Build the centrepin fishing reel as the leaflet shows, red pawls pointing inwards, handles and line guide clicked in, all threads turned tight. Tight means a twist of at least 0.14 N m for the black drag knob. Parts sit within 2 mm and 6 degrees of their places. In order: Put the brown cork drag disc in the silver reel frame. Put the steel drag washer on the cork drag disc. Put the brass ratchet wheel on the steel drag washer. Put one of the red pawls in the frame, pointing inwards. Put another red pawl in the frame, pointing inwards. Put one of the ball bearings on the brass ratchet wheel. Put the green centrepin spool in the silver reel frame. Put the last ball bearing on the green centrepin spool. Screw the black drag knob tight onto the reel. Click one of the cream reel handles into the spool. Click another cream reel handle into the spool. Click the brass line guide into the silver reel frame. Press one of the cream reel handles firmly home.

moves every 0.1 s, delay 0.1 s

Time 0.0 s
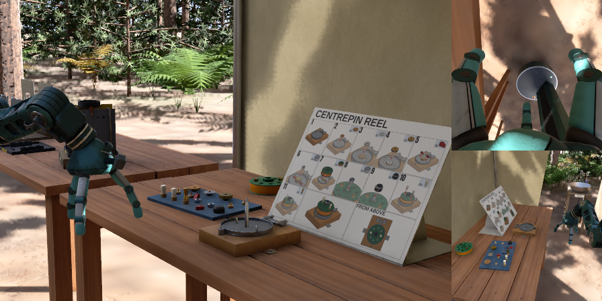C511 R436600592508600496405506468148t500416653i573542653m427542653e368556634

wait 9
R500500501
R499499504499499498500t500506500i495497500m505497500
R497497509497497496500t500512500i490494500m510494500
R494491517494493493500t500511500i490494500m510494500
R491484526492490490500t500509500i491495500m509495500
R488476538490486487500t500506500i491495500m509495500
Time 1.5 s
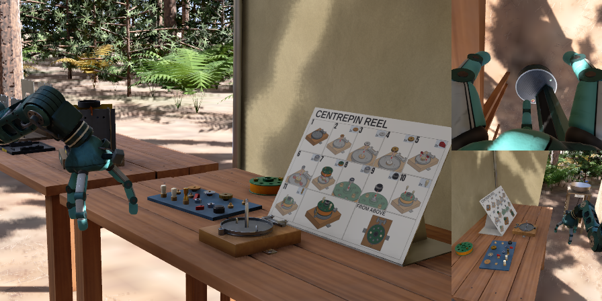C511 R435599596513599492408510463131t500426653i564537653m436537653e364559639

R485471547489483485500t500505500i491495500m509495500
R483469553489480487500t500505500i491495500m509495500
R482470558490478489500t500507500i491495500m509495500
R483476561492477492500t500508500i491495500m509495500
R483484562494476496500t500508500i490494500m510494500
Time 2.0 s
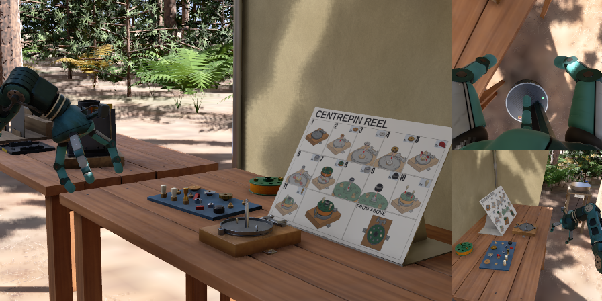C511 R428584621540590482428519433105t500436653i551529653m449529653e347565657

R482491563496475499500t500508500i492495500m508495500
R482497563498475500500t500508500i496498500m504498500
R482500562500475502500t500508500i497498500m503498500
R483501562500475503500t500508500
R483500562501475504500t500509499i485491497m515491497
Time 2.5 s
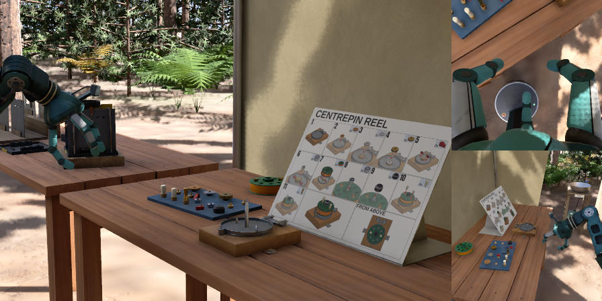C511 R419579654549587495465515408082t500448653i541524653m459524653e334565665

R484500560501476504500t500501500i499500500m501500500
R486501553500478504500t500500499
R489501544500482504500t500499500i507504501m493504501
R492501533500487503500
R494501523500490502500
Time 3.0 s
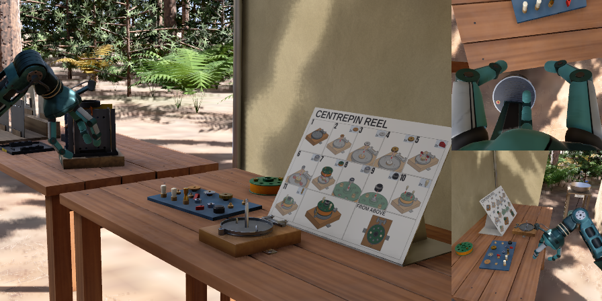C511 R411579684542590513503513401074t500454652i539522653m461522653e333565662

R496500513
R499500506500498500500
hold
hold
hold
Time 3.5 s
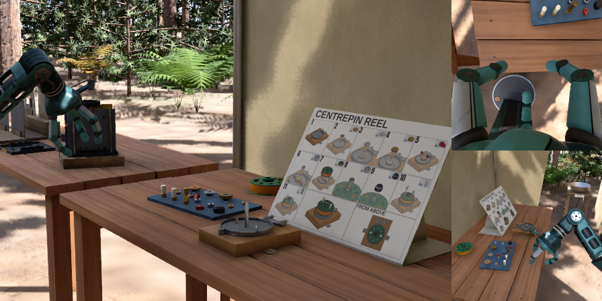C511 R410579691539591516512512401076t500454652i540523653m460523653e334565661

R500498500
R500491500e501491500
R500482500e501482500
R500476500e501478500
R500476500e503479500
R500478500e502480500
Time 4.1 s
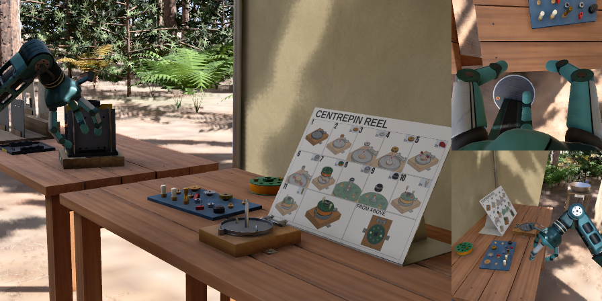C511 R410572691539591516512512401076t500454652i540523653m460523653e335559662

R500483500e498480500
R500492500e496485500
hold
hold
hold
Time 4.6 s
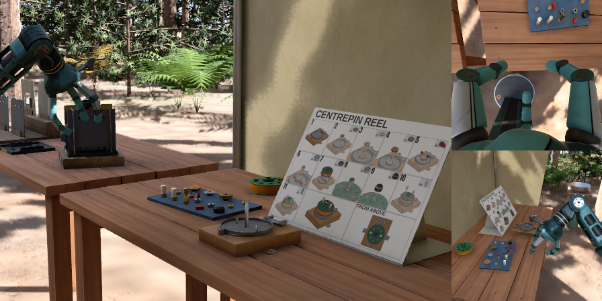C511 R410565691539591516511512401076t500454652i540523653m460523653e334551661

hold
hold
B500500495
B500500485
B500500473
R500500499 B500500462
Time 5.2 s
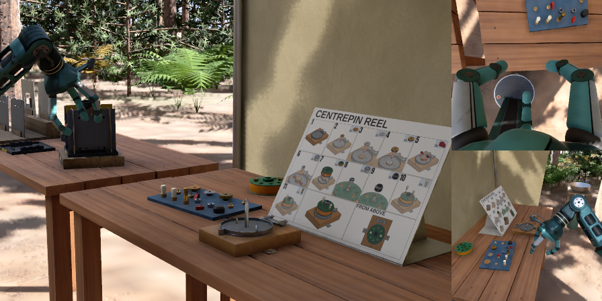C511 R410565689539591515510512401076t500454652i540523653m460523653e334551661

B500500451
R500500499 B500500442
B500500435
B500500429
B500500424
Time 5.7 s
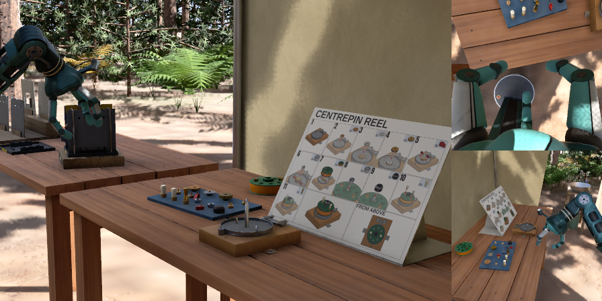C511 R415565672542591508491512401076t500454652i540523653m460523653e335551659

B500500421
R500500499 B500500420
B500500420
B500500422
B500500426
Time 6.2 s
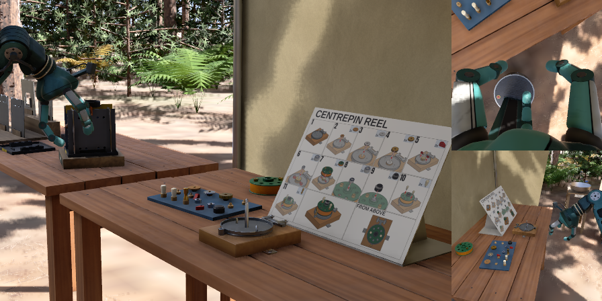C511 R416565644542591496463512408076t500454652i540523653m460523653e336551655

B500500432
B500500440
B500500448
B500500458
R501499501 B500500469
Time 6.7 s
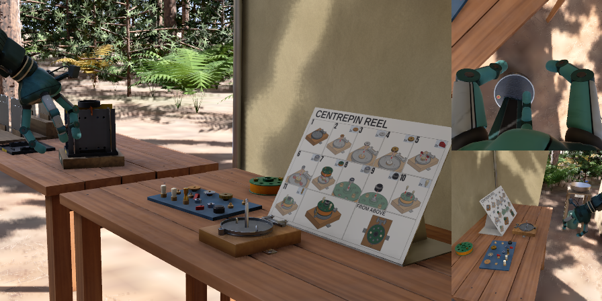C511 R410565622540591486442512419076t500454652i540523653m460523653e335551651

B500500480
hold
R500500501 B507500503
B520500514
B535501525
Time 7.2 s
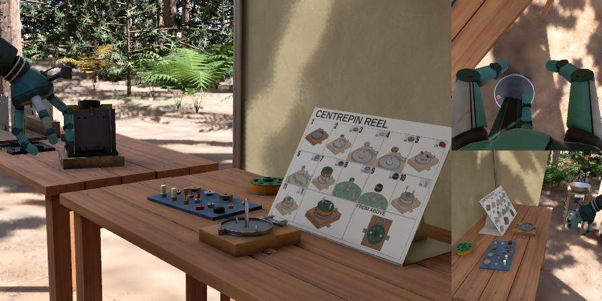C511 R408565616539591483437512423076t500454652i540523653m460523653e336551650

B548501534
R507503498 B556502538
B560502540
B558502540
B552502535
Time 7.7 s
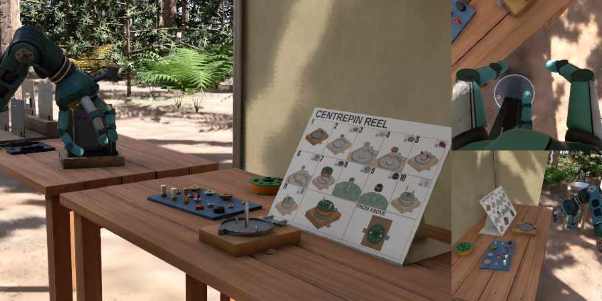C511 R437565617540591488447512416076t500454652i540523653m460523653e359551642

B542501529
B529501519
B514500509
hold
R495498500 B500500500
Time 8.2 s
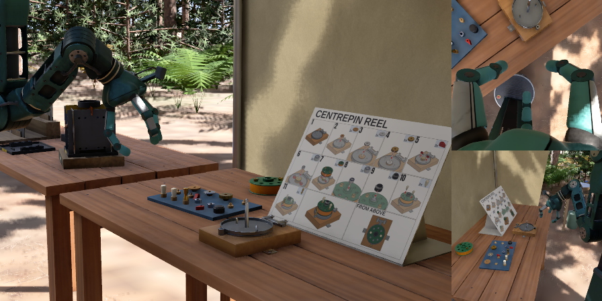C511 R458565620541591492455512412076t500454652i540523653m460523653e378551637

B501500501
B503500502
B504500503
B505500504
B506500505
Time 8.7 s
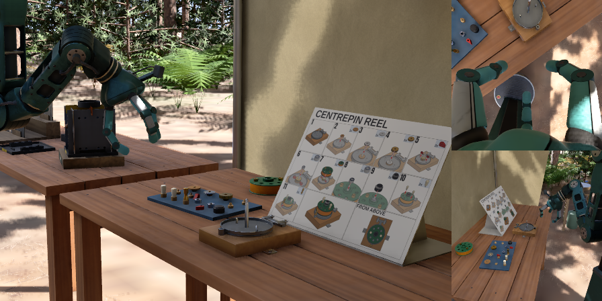C511 R458565620542591492455512411076t500454652i540523653m460523653e379551637

B507500505
B508500505
B508500505
B508500506
B509500507
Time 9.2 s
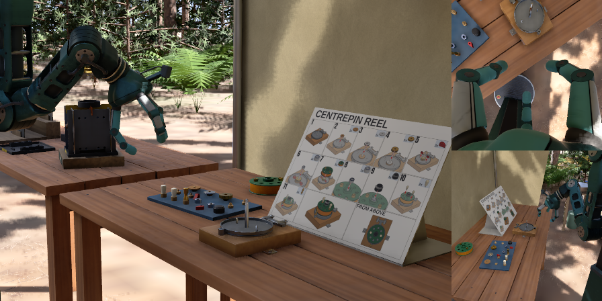C511 R461565621542591492457512411076t500454652i540523653m460523653e383551637

B510500507
B510500507
B510500507
B511500507
B511500507
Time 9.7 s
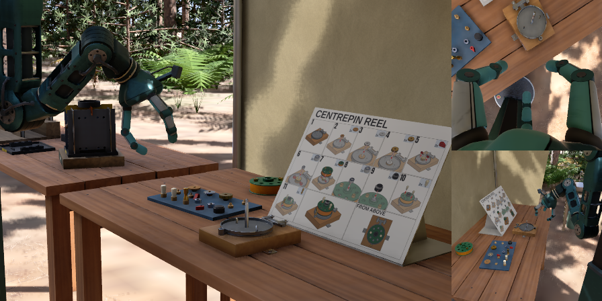C511 R467565622542591494459512410076t500454652i540523653m460523653e387551636

B511500508
B511500508
B511500508
B511500507
B511500507
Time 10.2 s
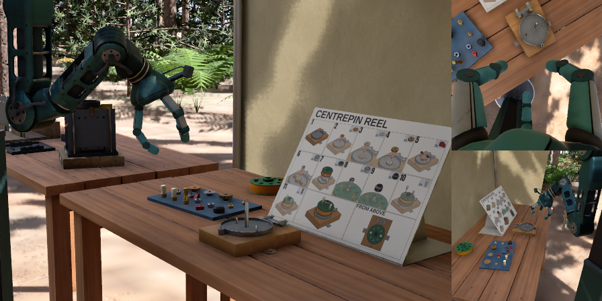C511 R473565624542591495462512408076t500454652i540523653m460523653e393551635

B510500507
B510500507
B509500506
B509500506
B508500506
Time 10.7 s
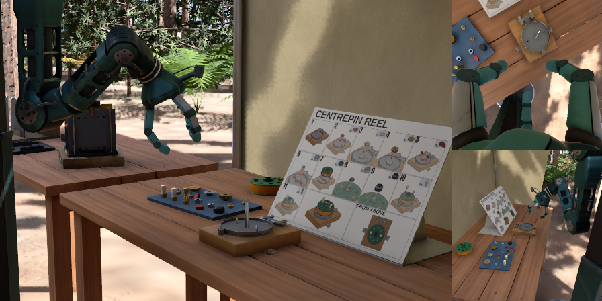C511 R479565625542591496464512407076t500454652i540523653m460523653e399551635

B508500505
B507500504
B506500504
B505500504
B504500503
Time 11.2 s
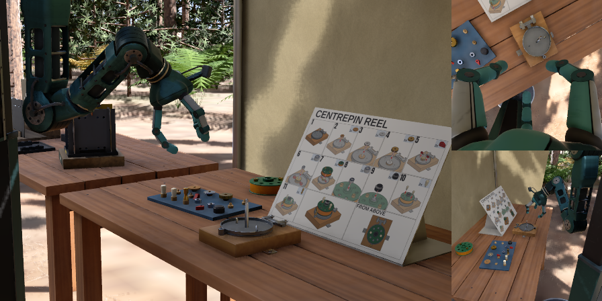C511 R483565626542591497466512407076t500454652i540523653m460523653e403551634

B503500502
hold
B501500501
hold
hold
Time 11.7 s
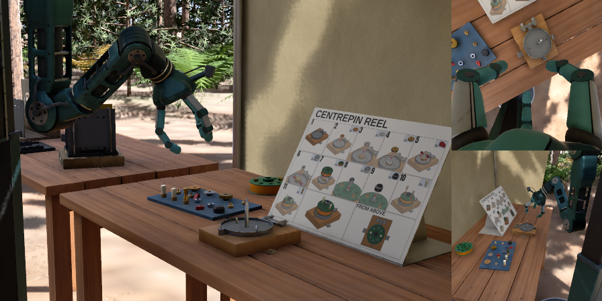C511 R485565627542591497467512407076t500454652i540523653m460523653e404551634

hold
hold
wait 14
B500500493
B500500477
B500500459
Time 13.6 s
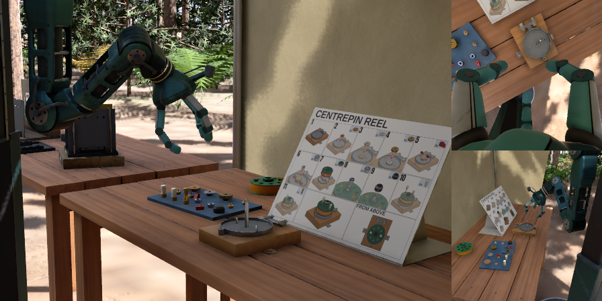C511 R485565626542591496465512407076t500454652i540523653m460523653e404551634

R500500499 B500500448
B500500449
B500500460
B500500479
B505500501
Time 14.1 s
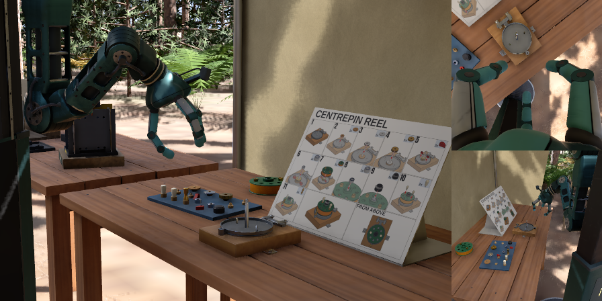C511 R482565611541591490452512413076t500454652i540523653m460523653e404551632

B517500522
B531501541
R505502500 B543502555
B550503564
B553503565
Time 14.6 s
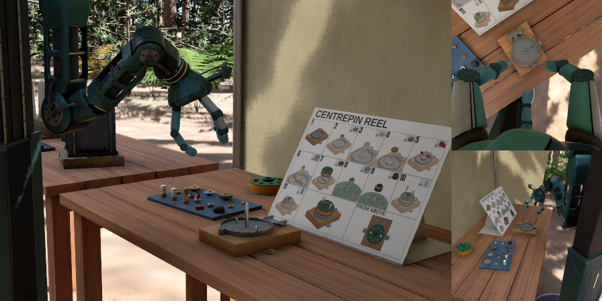C511 R497565618542590495462513408076t500454652i540523653m460523653e415551630

R501500502 B550503561
B542502551
B529501537
B514501518
R496498498 B504500507
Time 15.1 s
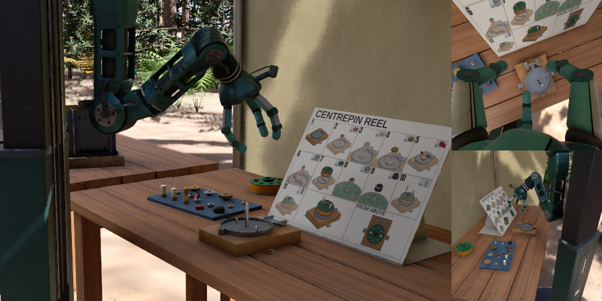C511 R521565635542591502479512403076t500454652i540523653m460523653e439551631

B499500508
B499500518
B500500529
B500500538
B500500546
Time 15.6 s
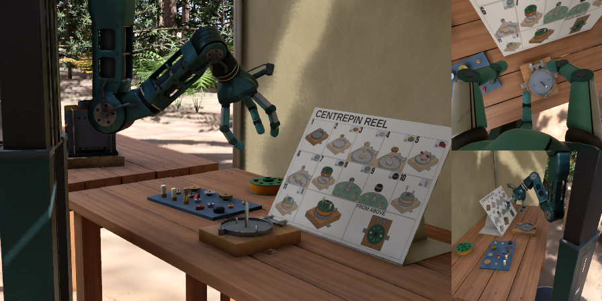C511 R519565640542591505486512402076t500454652i540523653m460523653e439551632

B500500553
R498500500 B500500560
B500500567
B500500572
R501500501 B500500576
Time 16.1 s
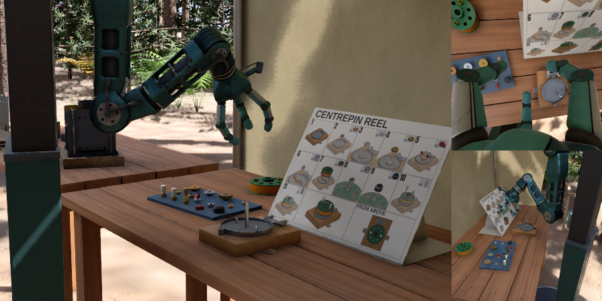C511 R515565661540591514507512401076t500454652i540523653m460523653e438551634

B500500578
B500500581
B500500583
B500500584
B500500583
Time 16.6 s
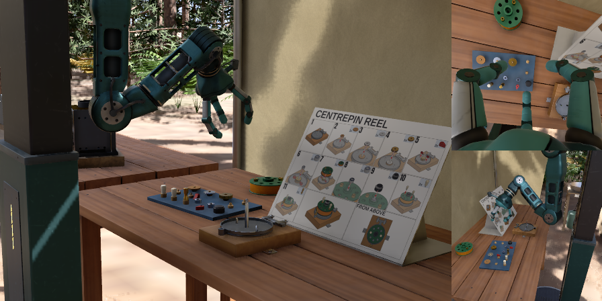C511 R502565686534591525536512408076t500454652i540523653m460523653e436551638

R500500500 B500500582
B500500579
B500500574
B500500569
B500500564
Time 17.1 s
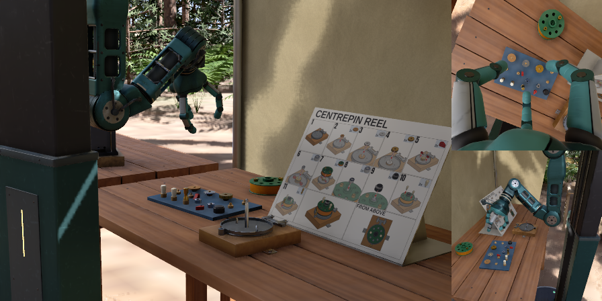C511 R482565705525591534561512422076t500454652i540523653m460523653e433551641

B500500558
B500500550
B500500542
B500500534
B500500525
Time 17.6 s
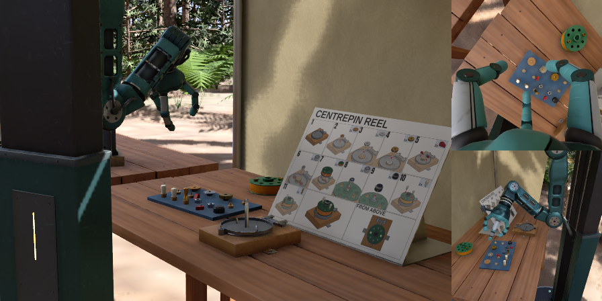C511 R466565715518591538575512435076t500454652i540523653m460523653e431551642

R501500499 B500500516
hold
hold
hold
R502504501498500501500 B500500500
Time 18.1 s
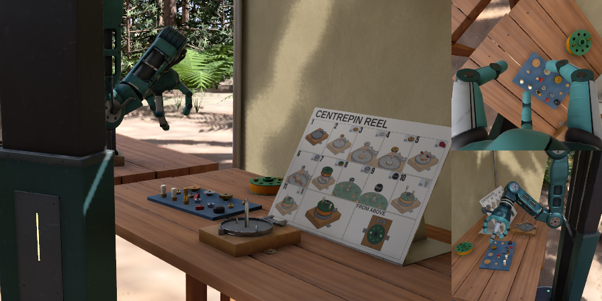C511 R463565716517591539578512438076t500454652i540523653m460523653e430551642

R505509502495501502500
R511516504491503504500
R517524505488505506500
R524534507486507508500
R528541508484508509500
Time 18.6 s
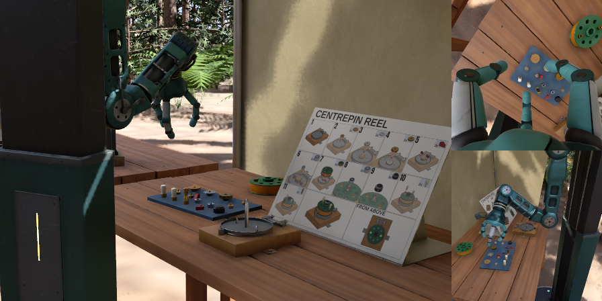C511 R469574717511596524573508433076t500454652i540523653m460523653e435552648

R528544508485508508500
R525544507488507506500
R518539504491505504500
R510531502494503502500
R504521501
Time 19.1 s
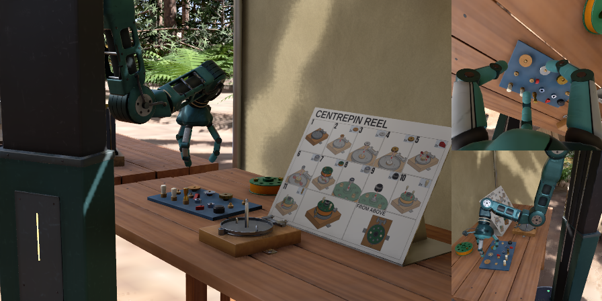C511 R481596720500600501564501423076t500454652i540523653m460523653e446550659

R501513500500501500500
R500507500
R500502500500500500500
R500500500
hold
hold
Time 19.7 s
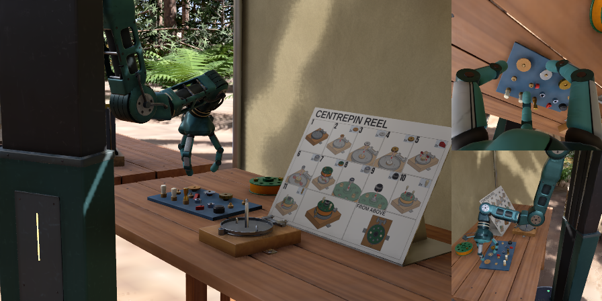C511 R481601720500600500563500422076t500454652i540523653m460523653e447550660

R499501501t500505495i495497494m505497494
R497504501t500510490i490494487m510494487
R497508501t500512486i489494485m511494485
R497511501t500511493i494497498m506497498
R497514501t500514494i484491494m516491494
R498518501t500498502i499499497m501499497
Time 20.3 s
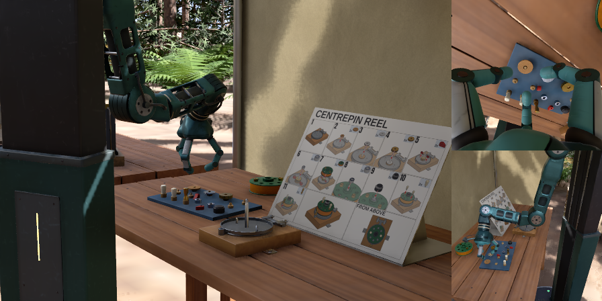C511 R480604720500600500563500423050t500467640i529517640m471517640e446550659

R499520500t500495500
R499521500t500494498
R500520500t500500496
R500517500
R500513500
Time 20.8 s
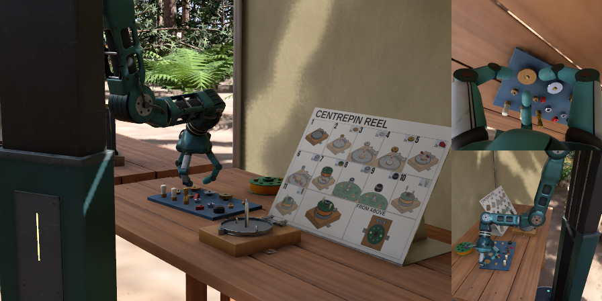C511 R480615721500600500563500423047t500467638i527516637m473516637e446550659

R500510500
R500506501
R500503500
R500502500
hold
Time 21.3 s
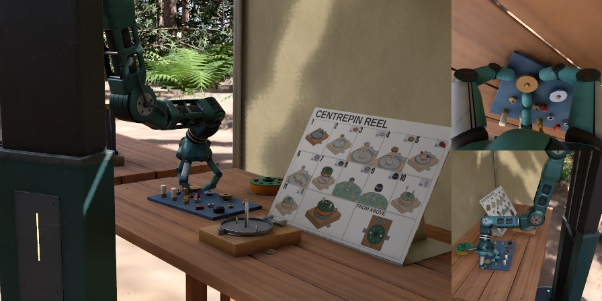C511 R480619721500600500563500423047t500468637i527516636m473516636e446550660

hold
R500498500t500504500i496498500m504498500
R500495500
R501493500i496497500m504497500
R500494500t500505500i496498500m504498500
R500496500i496498500m504498500
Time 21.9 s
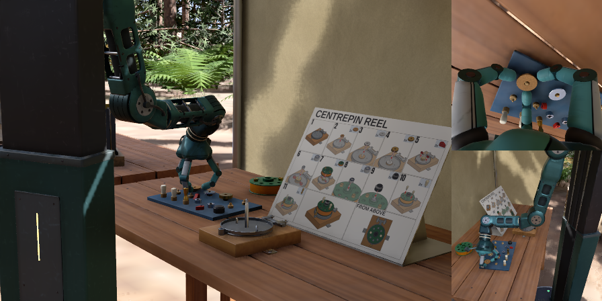C511 R480617721500600500563500423039t500472636i524514636m476514636e446550660

Rt500504500i496498500m504498500
Rt500503500i496498500m504498500
Rt500503500i496498500m504498500
Rt500503500i496498500m504498500
R500501500t500501498i496498497m504498497
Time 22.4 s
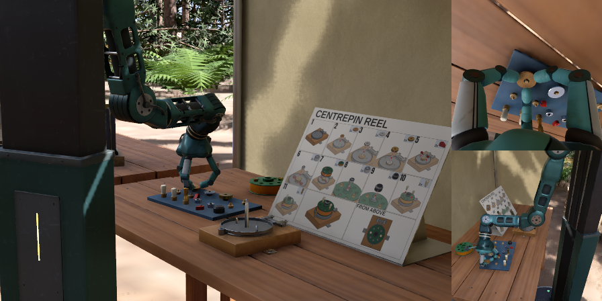C511 R480616721500600500563500422029t500477637i519511637m481511637e446550660

R500502500t500504496i492496494m508496494
Rt500507495i489494492m511494492
R500500500
R500497500
R501490498501501500500
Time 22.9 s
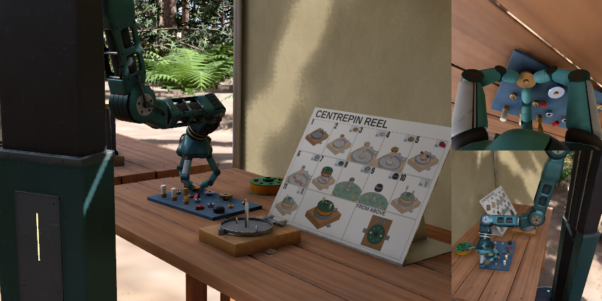C511 R480617721500600500563500423029t500477636i519511636m481511636e446550660

R502482495501502499500
R504474487503505498500
R506467477505509497500
R510464465507514495500
R513465456508518494500
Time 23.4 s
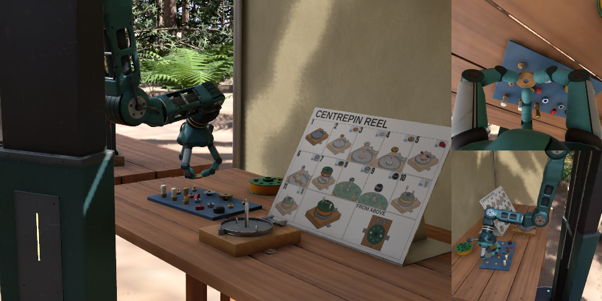C511 R482606716503600505557502418029t500477636i519511636m481511636e442551654

R516470447508522493500
R519477441507525493500
R520487438505527494500
R520494437503527496500
R521498437500527497500
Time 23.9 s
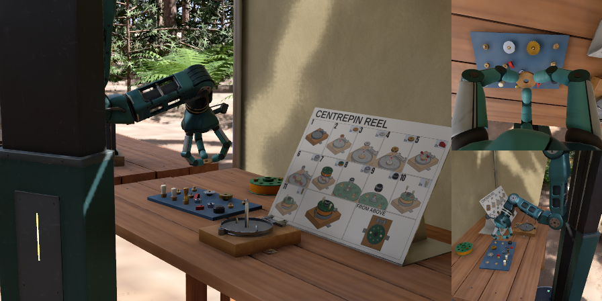C511 R490592688518597514521510403029t500477636i519511636m481511636e422551643

R521500438499527499500
R522501438498527500500
R522501437498527501500
R522501436499527504500
R522501437500527507500
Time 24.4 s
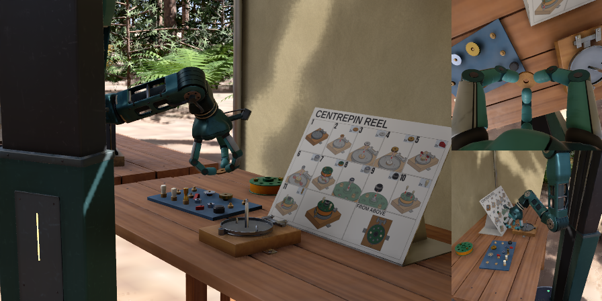C511 R501591655524597504473511404029t500477636i519511636m481511636e419550650

R522500439500526509500
R521500442500525511500
R518500450501521511500
R514500460502517509500
R510500473501512507500
